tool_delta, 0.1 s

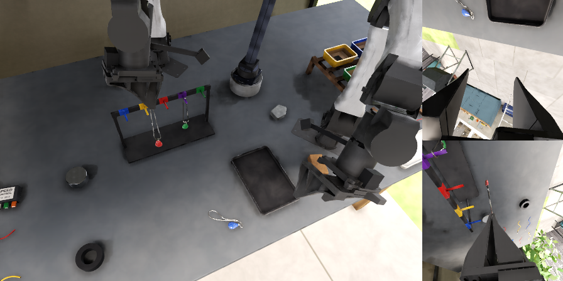R -100 453 404, -15 93 -33, 41 -25 -88, 2. L 232 525 239, -30 82 -49, 91 40 10, 75. Camera 658, 4 82 57, 100 -5 0

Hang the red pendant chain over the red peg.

R524503493499504500499
